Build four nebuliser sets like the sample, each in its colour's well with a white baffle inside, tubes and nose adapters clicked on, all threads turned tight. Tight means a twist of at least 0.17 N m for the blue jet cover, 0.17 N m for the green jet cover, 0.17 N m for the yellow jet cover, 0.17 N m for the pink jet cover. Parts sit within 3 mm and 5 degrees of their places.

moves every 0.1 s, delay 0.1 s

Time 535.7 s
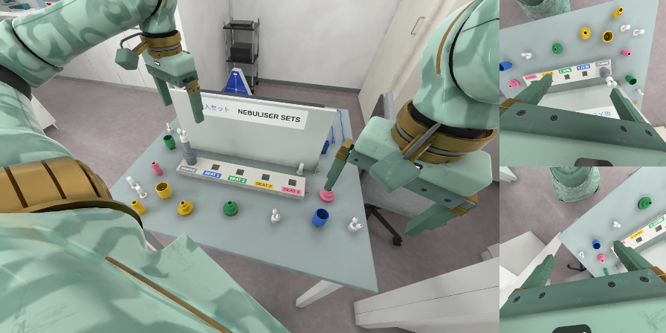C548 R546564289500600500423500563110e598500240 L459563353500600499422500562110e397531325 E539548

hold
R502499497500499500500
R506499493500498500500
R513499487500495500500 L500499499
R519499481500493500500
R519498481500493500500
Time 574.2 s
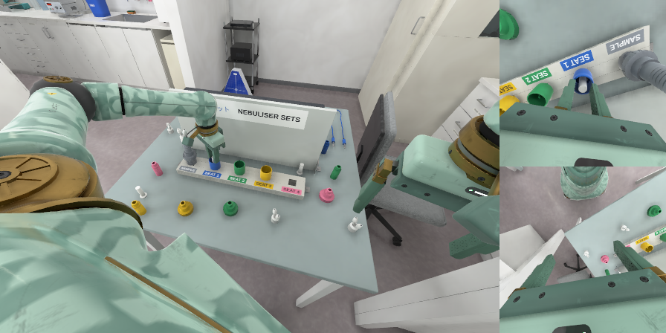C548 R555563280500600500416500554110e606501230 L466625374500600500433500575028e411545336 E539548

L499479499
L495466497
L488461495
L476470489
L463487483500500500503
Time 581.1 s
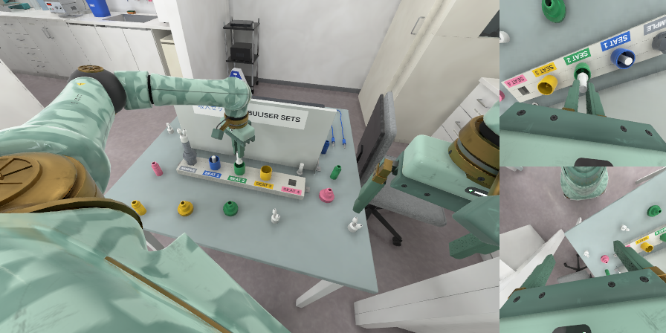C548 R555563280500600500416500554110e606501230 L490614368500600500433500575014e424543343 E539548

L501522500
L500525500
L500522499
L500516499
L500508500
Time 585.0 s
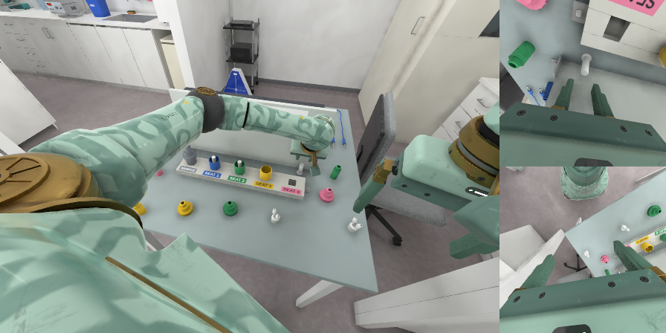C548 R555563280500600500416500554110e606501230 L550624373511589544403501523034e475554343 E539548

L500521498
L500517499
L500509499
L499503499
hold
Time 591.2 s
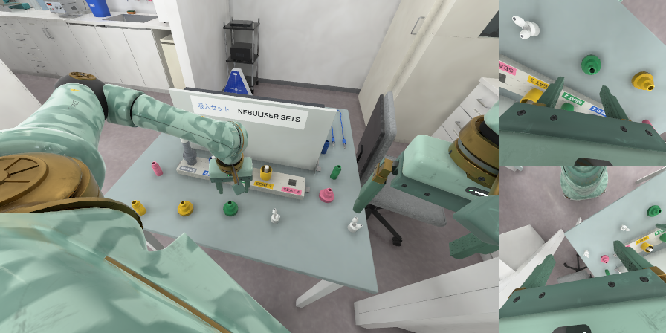C548 R555563280500600500416500554110e606501230 L486621334500600505400501492068e417545340 E539548

L496512496
L498505499499500500503
hold
L500500499
hold
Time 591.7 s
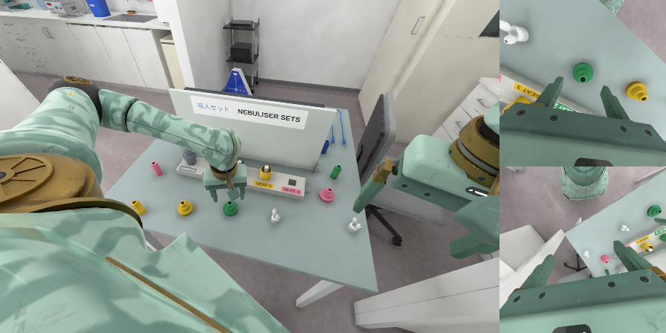C548 R555563280500600500416500554110e606501230 L483625331500600500401500489071e415547338 E539548

hold
hold
L500508499501499500500
L500518499501499500492
L500530499
L500536500500500500493e511512503
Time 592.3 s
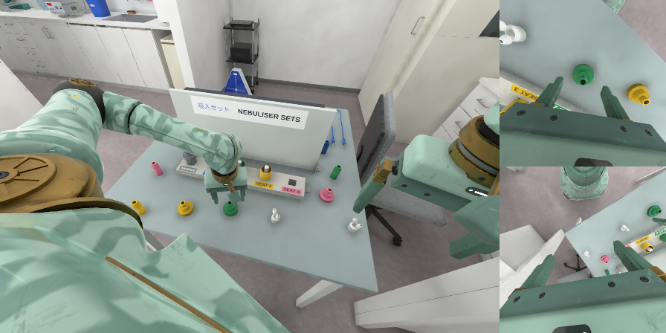C548 R555563280500600500416500554110e606501230 L483629331500600500401500488069e416548339 E539548

L500531499
L500520500
L500509499
hold
L500500500
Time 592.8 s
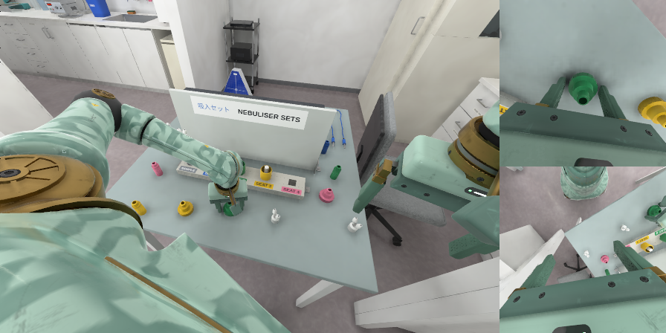C548 R555564280500600500416500554110e606501230 L483642331500600500401500488062e420553340 E539548

L499500500500500500479
hold
hold
hold
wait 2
L500489500500500500490
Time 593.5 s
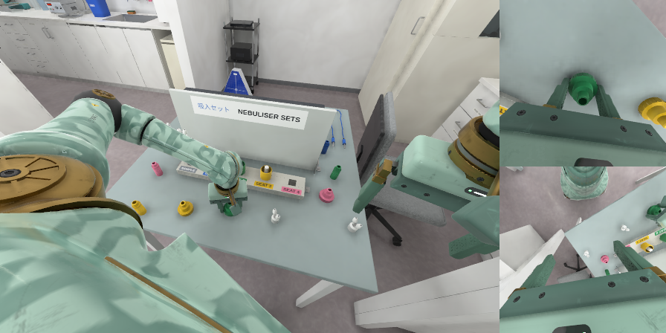C548 R555564280500600500416500554110e606501230 L483642331500600500401500488049e420553340 E539548

L500478502500498500500
L502466512500493500500
L503459523500488500500
L504457533500485500500
L504461539500482500500
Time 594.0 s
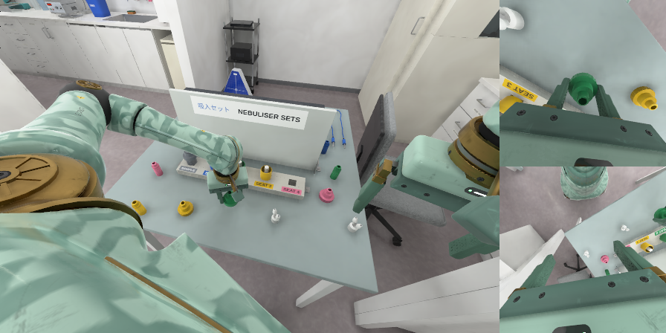C548 R555564280500600500416500554110e606501231 L484630336500600500402500479049e417548339 E539548

L507469544499481500500
L509477547500481500500
L511487547500483500500
L511496544500485500500
L508506532501489500500
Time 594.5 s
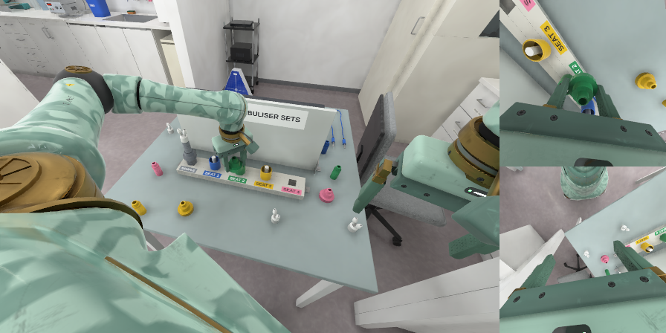C548 R555564280500600500416500554110e606501230 L488616358500600499414499449049e420543341 E539548

L504512518501494500500
L501511507
L500505502
hold
L500500499
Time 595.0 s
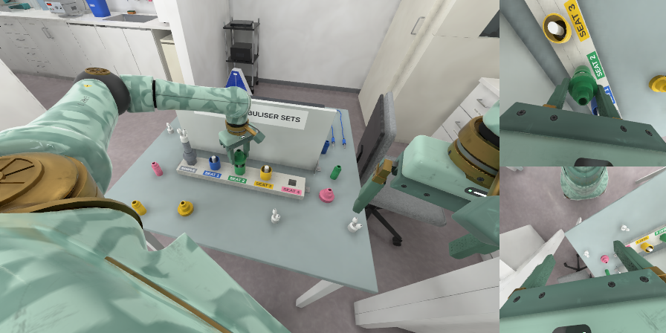C548 R555564280500600500416500554110e606501230 L490619368500600500420500440049e426545343 E539548

hold
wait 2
L500505500
L500511500501500500500
L500514500
L500514499
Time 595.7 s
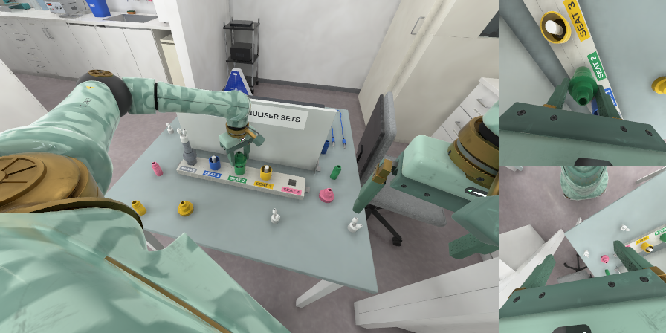C548 R555564280500600500416500554110e606501230 L490623368500600500420500440049e426546343 E539548

L500512500
L500509500
hold
hold
hold
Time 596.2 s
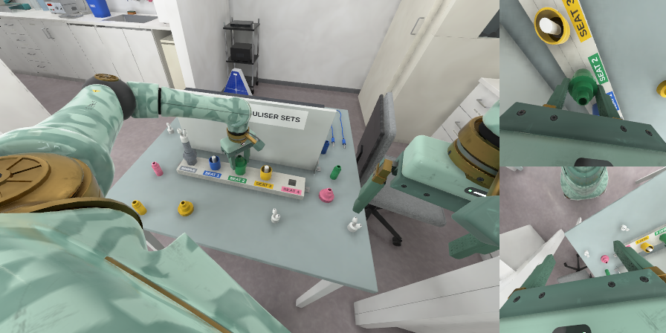C548 R555564280500600500416500554110e606501231 L491626368500600501420500440049e427548344 E539548

L499503500499499499500
L499502500499503499500
L500502500499522499500e499498500
L500502499500543500500
L500502499500554500500
L500502499500556500500
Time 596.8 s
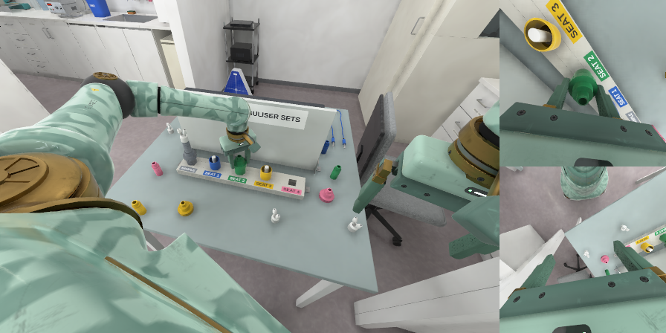C548 R555563280500600500416500554110e606501231 L491626368500600500406500466049e427547344 E539548

L499502500500557500500
L499502500500557500500
L499502500500556500500
L500502500500557500500
L500502500500557500500
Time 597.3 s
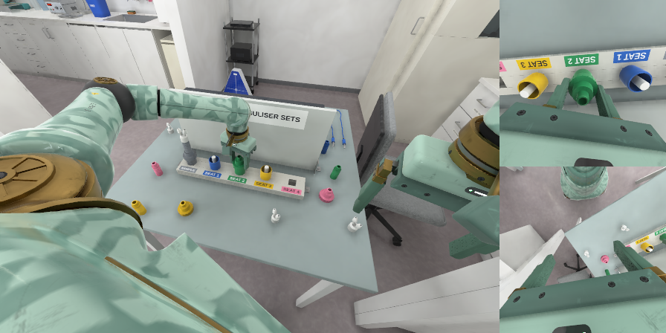C548 R555563280500600500416500554110e606501231 L490626368500600500421500561049e426549343 E539548

L500502500500557500500e500501500
L500502500500556500500
L500502500500556500500
L500502500500557499500
L500502500501557499500
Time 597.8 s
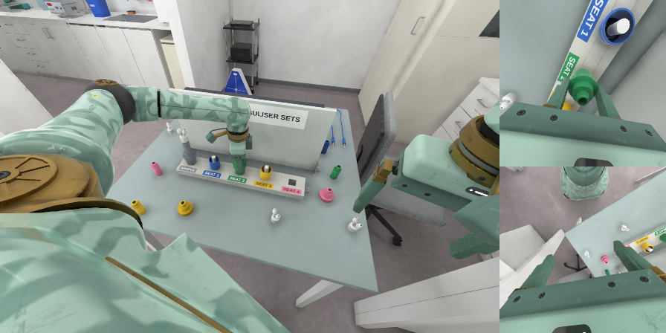C548 R555563280500600500416500554110e606501231 L490626368500600499509501600049e426550343 E539548

L500502500501557500500
L500502500501557500500
L500502501500557499500e501501500
L500502501500553499500
L500502501501539499500
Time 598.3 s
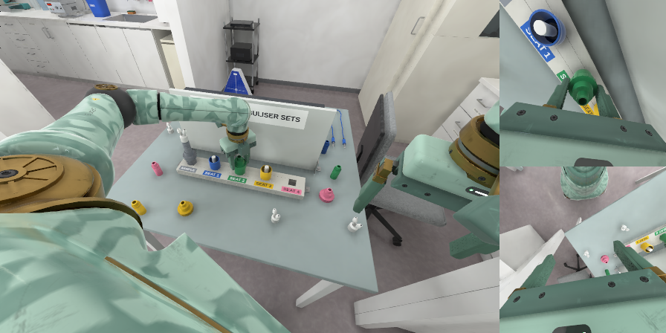C548 R555563280500600500416500554110e606501231 L490627368500600499589500546049e426552343 E539548

L500502500501523499512
L500502501501510500500
hold
hold
L500499499500497499500
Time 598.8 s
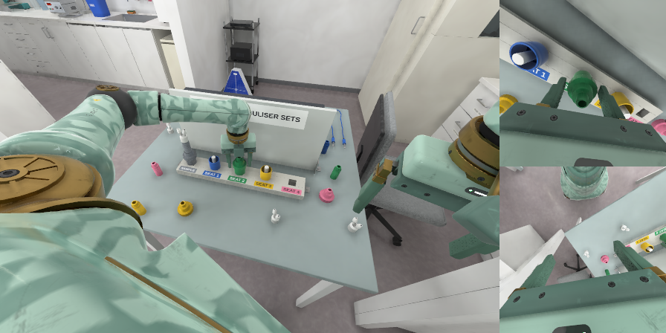C548 R555563280500600500416500554110e606501230 L490627368500600499600500508061e426552342 E539548

L500499499500479499500
L500500499500459500500
L500499500499448500500
L500499500499447500500
L499500500500447500500
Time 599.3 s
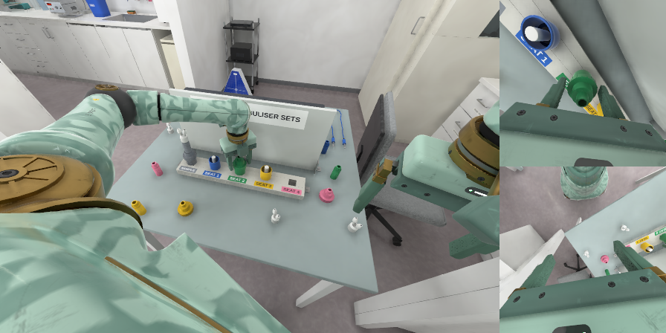C548 R555563280500600500416500554110e606501230 L491627368501600499585500553061e426552342 E539548

L500500499500447501500
L500499499499446500500
L500499500499446500500e502494502
L499500500500446500500
L500500500500447500500
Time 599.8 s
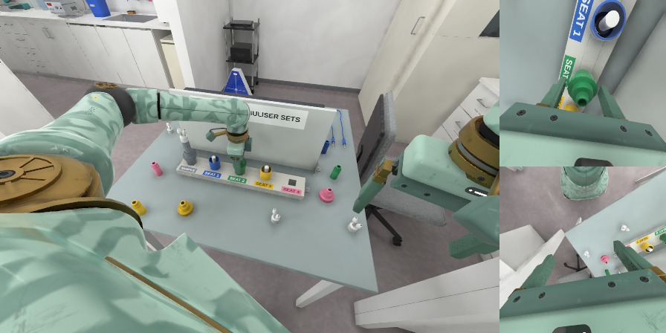C548 R555563280500600500416500554110e606501230 L490627368501600499505501600061e426551343 E539548

L500500499499447500500
L500499500499446500500
L500499500500447500500
L500499500500447500500
L500500499499446500500
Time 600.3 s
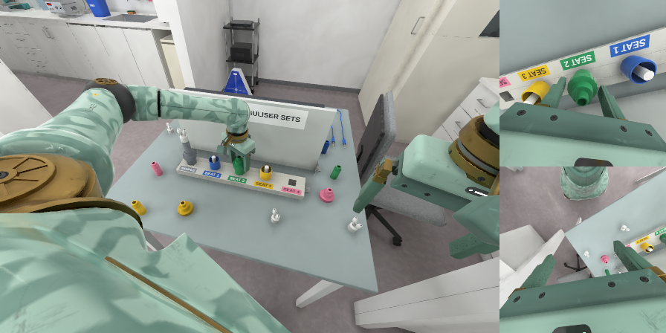C548 R555563280500600500416500554110e606501230 L490627368501600500421501561061e426549343 E539548

L500500499499446500500
L500499500500447501500e503493502
L500499500500447501500
L500499500500446500500
L499500499500449499500
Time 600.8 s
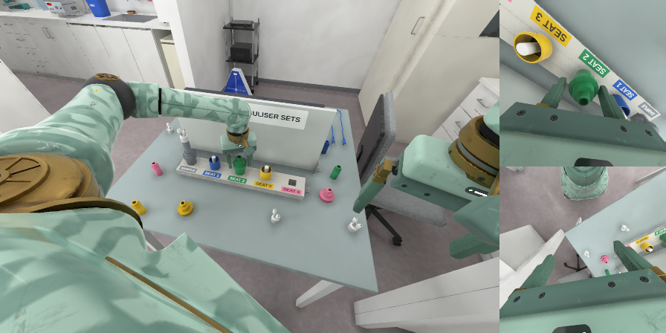C548 R555563280500600500416500554110e606501230 L491627368500600500404500471061e428547344 E539548

L499499499500463500500
L500499499500479500500
L501499500500491500500
L500500500
hold
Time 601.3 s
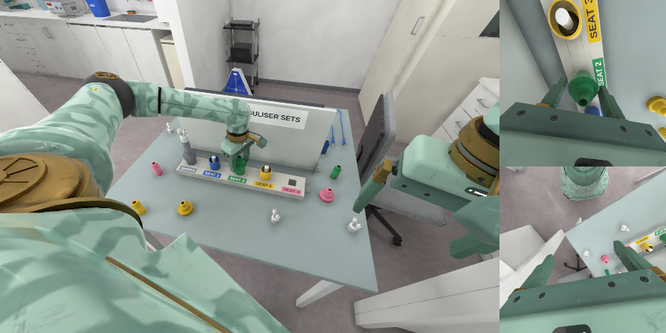C548 R555563280500600500416500554110e606501230 L490627368500600500435500424061e427547344 E539548

L500500499500501500480
hold
L500499500
hold
hold
L500500500500500500490
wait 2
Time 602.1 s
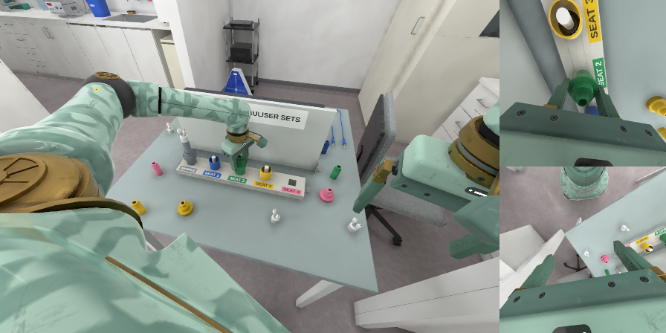C548 R555563280500600500416500554110e606501230 L491627368500600499435500424048e428547344 E539548

L500499499500523500500
L500500499500546500500
L500500500500556499500
L500500500500557499500
L500500500501557499500
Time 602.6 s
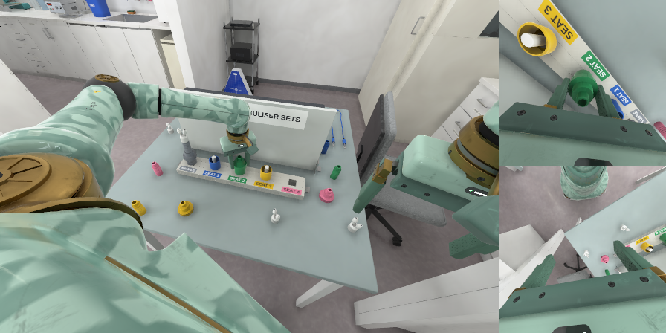C548 R555563280500600500416500554110e606501230 L490627368500600499403500475048e427548344 E539548

L500500500501558500500
L500500500501558500500e500500500
L500500500500557500500
L500500500501557500500
L500500500501558500500
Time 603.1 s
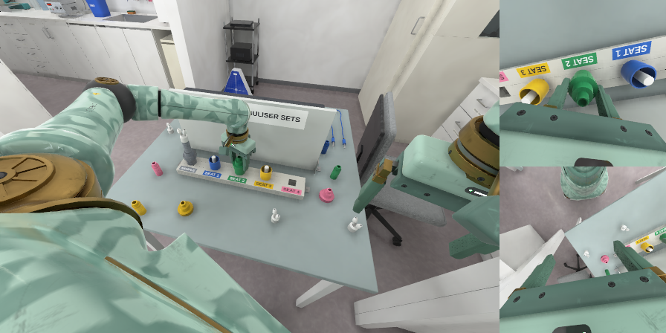C548 R555563280500600500416500554110e606501230 L490628368500600499429501570048e427549343 E539548

L500500500501558500500
L500500500501557500500
L500500500501557499500
L500500501501558499500
L500500501501558500500
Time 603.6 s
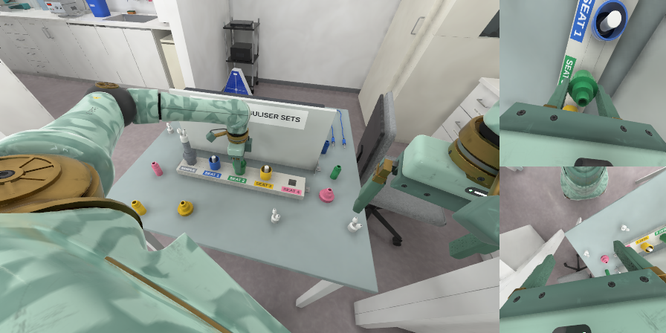C548 R555563280500600500416500554110e606501230 L490628368500600499524501597048e426551343 E539548

L500500501501557500500e500500500
L500500501501557499500
L500500501501555499500
L500500500501540500500
L500500500501522500513
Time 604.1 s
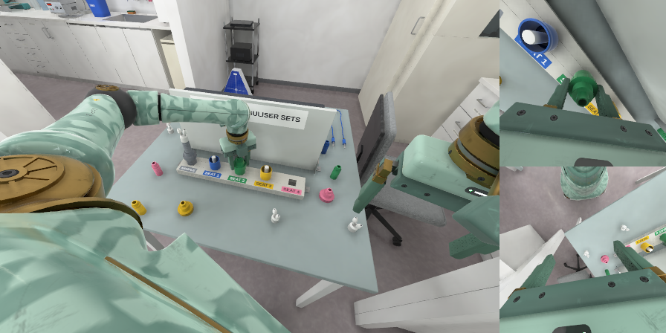C548 R555563280500600500416500554110e606501230 L490628368500600499594500533048e426552342 E539548

L501500500501509500500
hold
L500500500
L499499500500496499500
L499499500500478500500
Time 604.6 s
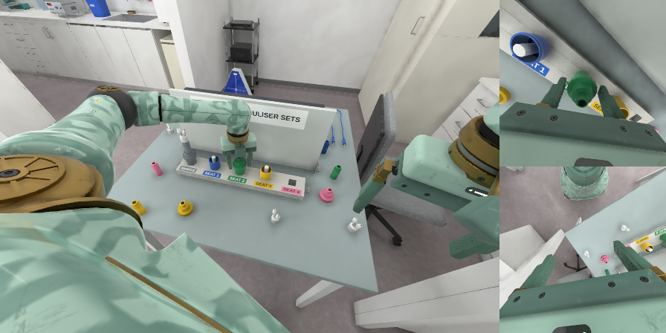C548 R555563280500600500416500554110e606501230 L490628368500600500598500521061e426553342 E539548

L500500499500459500500
L501500499500449500500
L500499499499447500500
L499499500499447500500e502494502
L499500500500446500500
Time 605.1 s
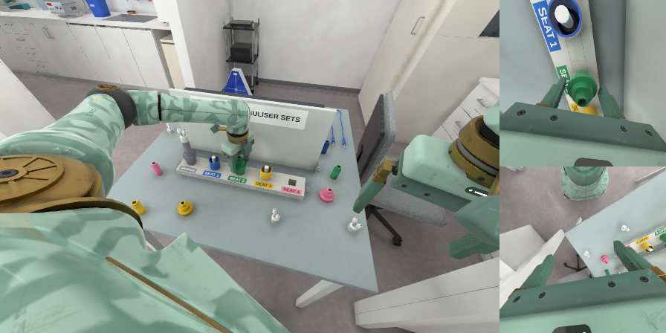C548 R555563280500600500416500554110e606501230 L490628368500600499556500583061e426552342 E539548

L500499500500446500500
L500500499499447500500
L500499500499447500500
L500499500500447500500
L500499499500446500500
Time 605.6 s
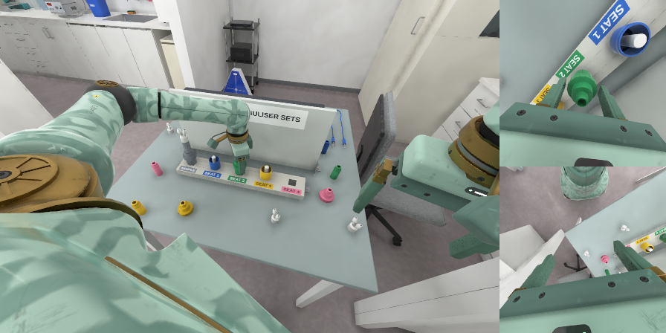C548 R555563280500600500416500554110e606501230 L490628368501600499464501593061e426550343 E539548

L500500499499446500500
L500500500499447500500
L500500500500447500500
L500499500500447500500e502494502
L500499499500447500500
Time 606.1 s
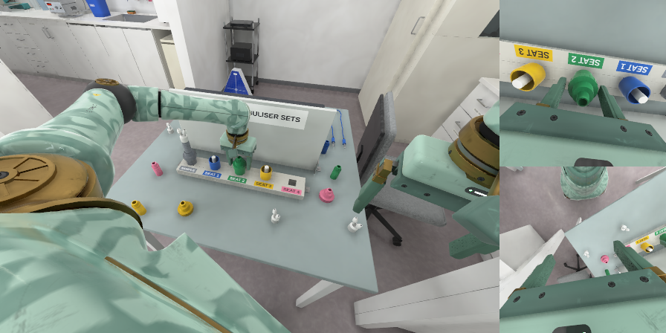C548 R555563280500600500416500554110e606501230 L490628368501600500403501524061e427550343 E539548

L500499500499446500500
L499500499499446500500
L500499500500447500500
L500499500500450500500
L500499499500463500500
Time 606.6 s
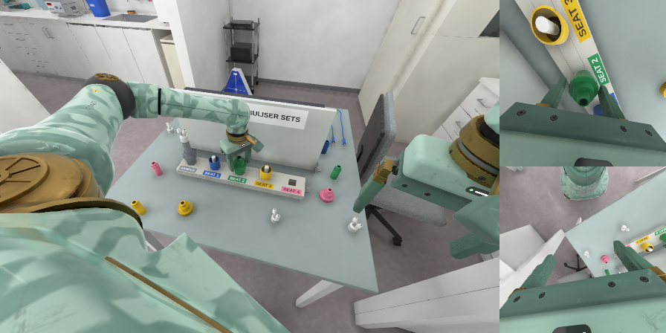C548 R555563280500600500416500554110e606501230 L491628368501600500424500435061e427547344 E539548

L500500499500478500500
L500500500500491500500
hold
hold
L500499499500500500480
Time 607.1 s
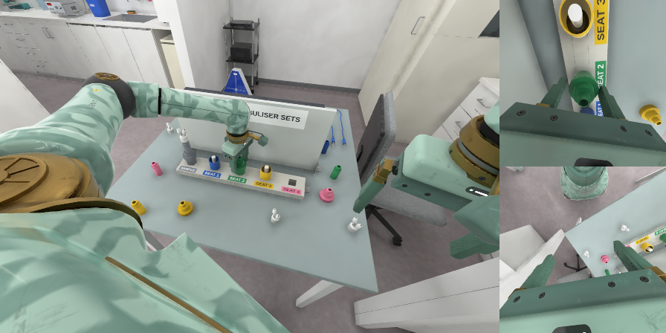C548 R555563280500600500416500554110e606501230 L490628368500600500446500416061e427547344 E539548

hold
hold
hold
L500500500500504500500
L500500500500521500500
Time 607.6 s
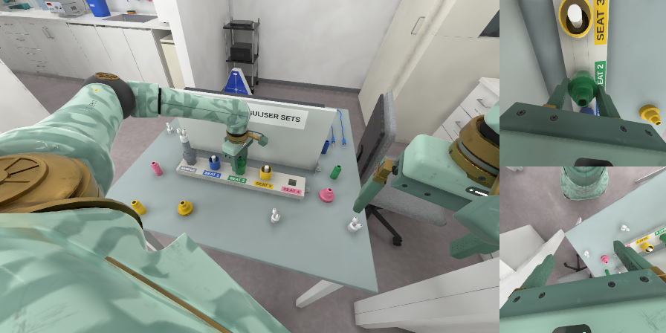C548 R555563280500600500416500554110e606501230 L490628368500600500446500416049e427547344 E539548

L500500500500539500500
L500500500500549500500
L500500500501551500500
L500500500501551500500e500500500
L500500500501551500500
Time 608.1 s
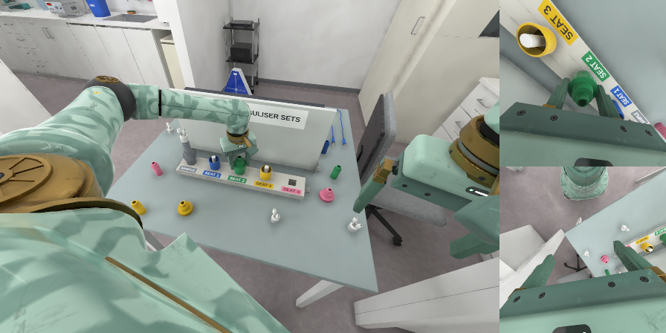C548 R555563280500600500416500554110e606501230 L490628368500600499403500474049e427548343 E539548

L500500501500551500500
L500500501500551500500
L500500501501551499500
L500500500501551499500
L500500500501552500500
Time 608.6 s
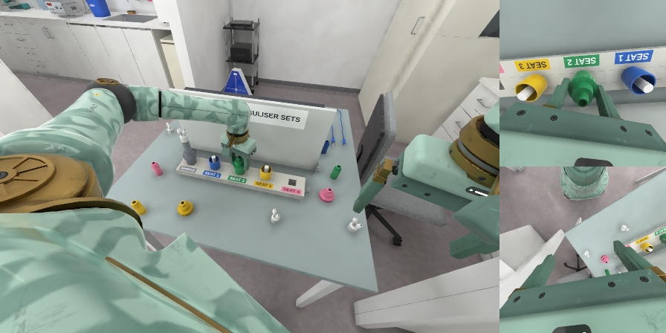C548 R555563280500600500416500554110e606501230 L490628368501600499421501561049e427549343 E539548

L500500500501549500500
L500500500501536500500
L500500501501522500500
L500500500500511500500e502497501
hold
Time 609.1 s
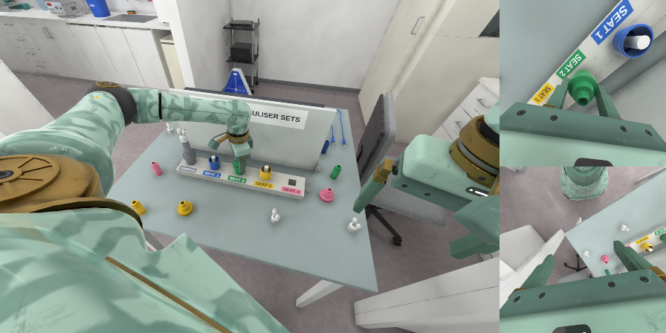C548 R555563280500600500416500554110e606501230 L491628368500600499471501596049e426551343 E539548

hold
L498500500500501500490
L498500500500503500500
L498501500500512500500
L499501500500521500500
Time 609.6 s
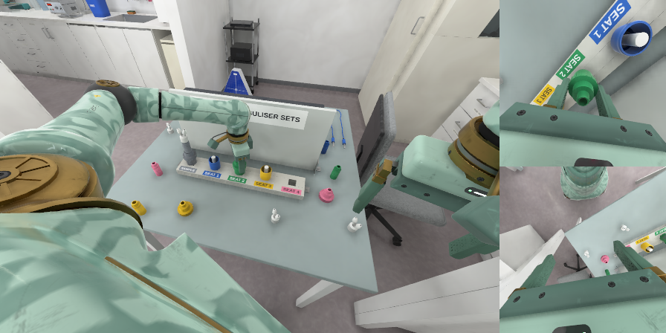C548 R555564280500600500416500554110e606501231 L491628368501600499475501597048e427550343 E539548

L499501500500517500500
hold
L499501500500505500500
hold
L499501500500503500500
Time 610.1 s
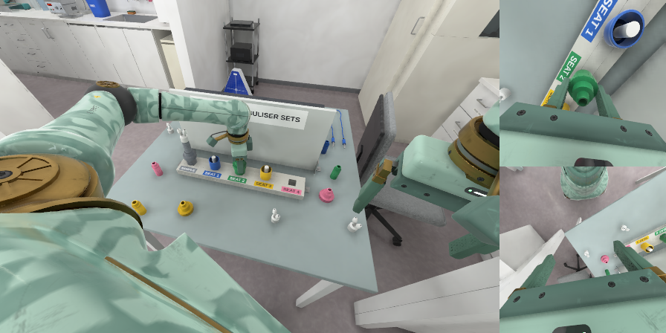C548 R555564280500600500416500554110e606501231 L491628368501600499490501600048e427551343 E539548

L499501500500496500500
L499501500500489500513
L499501500500489500500
hold
hold
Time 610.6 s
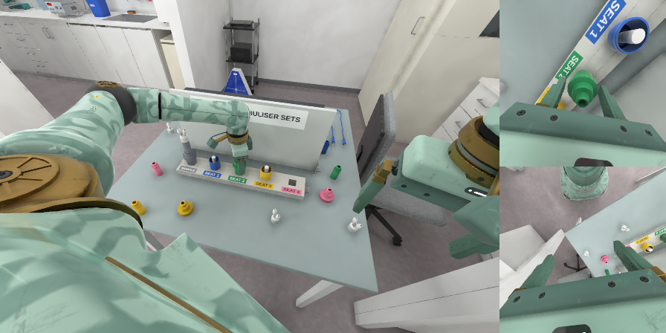C548 R555563280500600500416500554110e606501230 L490629368501600499479501598061e427551343 E539548

hold
hold
L500491500
L499480499
L497467497500499500500
L494462494500497500500
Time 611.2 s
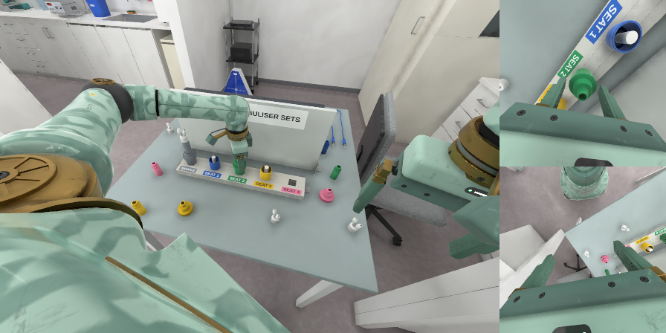C548 R555563280500600500416500554110e606501230 L490624368501600499479501598061e426549343 E539548

L485471487500492500500
L475486480500487501503
L467499474500484501500
L464505471500483500503
L464508469499482500500
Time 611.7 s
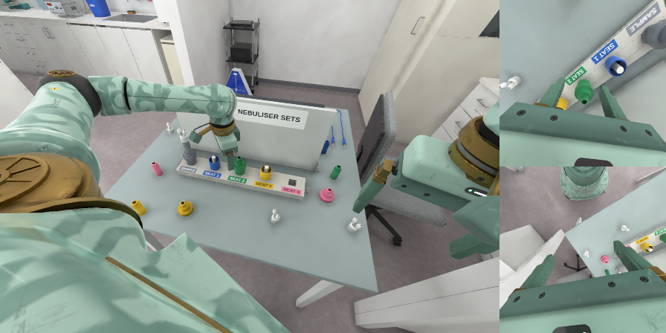C548 R555564280500600500416500554110e606501230 L479614359500600500460500592066e414544338 E539548

L464507469499482500500
L463508469500482500500
L463508470500482500503
L463508470499482500500
L464507470499482501500
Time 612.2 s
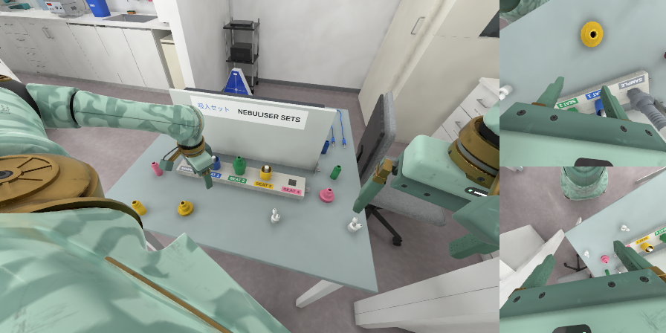C548 R555563280500600500416500554110e606501230 L460618343501600501433500574069e396540325 E539548

L466507472500483501500e477490470
L471507476500486500500e480492471
L480512483500490500500
L489515490
L496512496499498500500
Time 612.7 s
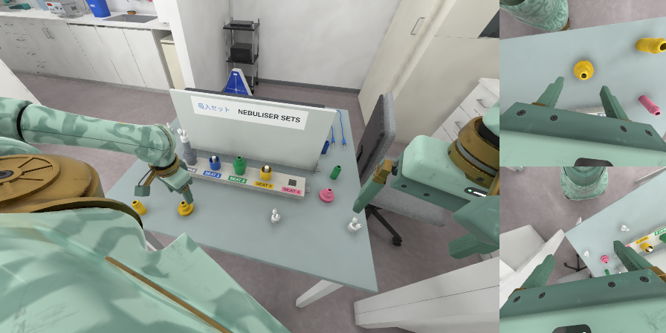C548 R555564281500600500416500554110e606501231 L446623331500600501417500555069e386535311 E539548

L499506500
hold
hold
hold
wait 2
L500500499
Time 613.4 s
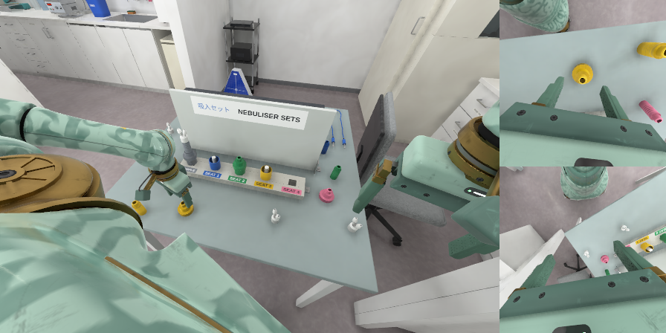C548 R555564280500600500416500554110e606501230 L446626331501600500416501555069e386535311 E539548

L500501499
L500508499
L500517500501500501494
L500529501
L500535500
L500530500
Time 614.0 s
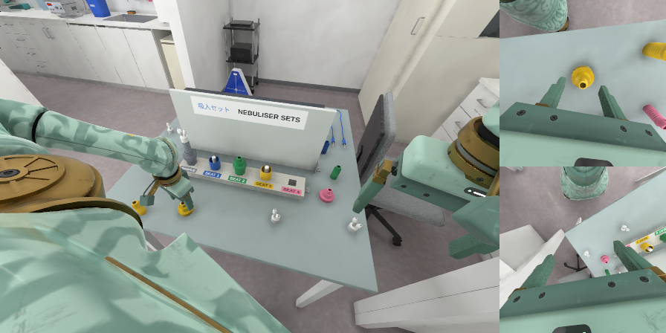C548 R555564280500600500416500554110e606501231 L446633331500600501416499555063e388537315 E539548

L500519500
L500509500
hold
hold
L500499500500500500478
